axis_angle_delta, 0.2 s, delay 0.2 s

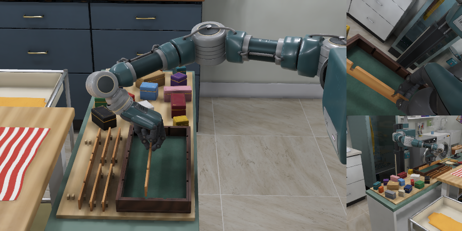R 539 -141 883, -9 1 -100, -100 0 9, 0, tips 15 39 124, 24 53 126, 6 54 126, -10 41 57, -21 38 54. Base. Camera 442 1108 1647, 3 -88 -47, -100 -3 1

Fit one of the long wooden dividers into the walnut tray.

position: 0.0 0.0 -0.2; gripper: 0.1; thumb: 0.2 1.9 -0.8; index: -0.2 -1.0 -0.4; middle: -0.1 -0.9 -0.5; ring: -0.1 0.0 0.0; little: 0.0 0.1 0.0
base: 0.0 0.0 0.0
